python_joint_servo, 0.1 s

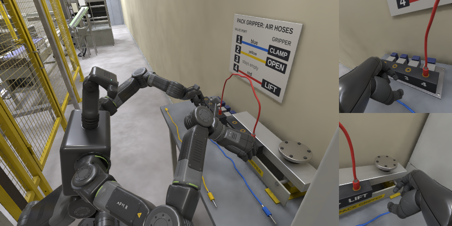R joints 119 53 -72 107 -127 98 -85, 617 -291 1006, 41 14 -90, 66 -72 19, 14, tips 15 26 124, 15 68 125, 6 44 74, -10 40 66, -21 40 59. L joints 126 31 -94 102 55 -96 120, 641 137 948, 42 -14 -90, -66 -73 -20, 14, tips 15 -27 125, 15 -67 126, 6 -44 74, -10 -40 66, -21 -40 59. Torso joints 116. Base. Camera 265 -716 1498, 19 83 -53, 96 -26 -7
right.servo_j([2.068, 0.927, -1.255, 1.859, -2.214, 1.716, -1.481])
right.gripper.move(0.014)
right.move_thumb(0.015, 0.026, 0.124)
right.move_index(0.015, 0.068, 0.125)
right.move_middle(0.006, 0.044, 0.074)
right.move_ring(-0.010, 0.040, 0.066)
right.move_little(-0.021, 0.040, 0.059)
left.servo_j([2.205, 0.549, -1.633, 1.780, 0.961, -1.671, 2.087])
left.gripper.move(0.014)
left.move_thumb(0.015, -0.027, 0.125)
left.move_index(0.015, -0.067, 0.126)
left.move_middle(0.006, -0.044, 0.074)
left.move_ring(-0.010, -0.040, 0.066)
left.move_little(-0.021, -0.040, 0.059)
torso.move(0.116)
base.move(0.000, 0.000, 0.000)

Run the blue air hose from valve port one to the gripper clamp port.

right.servo_j([2.087, 0.951, -1.286, 1.847, -2.196, 1.719, -1.662])
right.move_index(0.015, 0.067, 0.125)
right.move_middle(0.006, 0.044, 0.073)
left.servo_j([2.229, 0.548, -1.658, 1.770, 0.998, -1.681, 1.912])
left.gripper.move(0.013)
left.move_thumb(0.015, -0.026, 0.125)
